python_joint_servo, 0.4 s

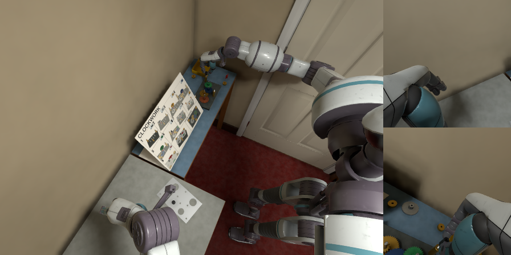R joints -2 56 15 100 47 -59 17, 561 -647 909, 3 1 -100, 97 -24 2, 1, tips 22 41 154, 24 70 156, 9 55 79. L joints 82 66 -67 128 55 -80 61, 595 249 1149, 0 0 -100, -100 0 0, 119, tips 21 14 152, 30 -130 154, 6 -130 154. Torso joints 553. Base. Camera 403 280 1897, 12 -47 -88, -96 -28 2
right.servo_j([-0.026, 0.969, 0.264, 1.748, 0.827, -1.027, 0.289])
right.gripper.move(0.001)
right.move_thumb(0.022, 0.041, 0.154)
right.move_index(0.024, 0.070, 0.156)
right.move_middle(0.009, 0.055, 0.079)
left.servo_j([1.423, 1.148, -1.175, 2.243, 0.958, -1.405, 1.068])
left.gripper.move(0.119)
left.move_thumb(0.021, 0.014, 0.152)
left.move_index(0.030, -0.130, 0.154)
left.move_middle(0.006, -0.130, 0.154)
torso.move(0.553)
base.move(0.000, 0.000, 0.000)

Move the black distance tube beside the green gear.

right.servo_j([-0.022, 0.956, 0.247, 1.726, 0.825, -1.005, 0.274])
right.gripper.move(0.000)
right.move_thumb(0.022, 0.050, 0.152)
right.move_index(0.025, 0.061, 0.153)
left.move_thumb(0.021, 0.013, 0.152)
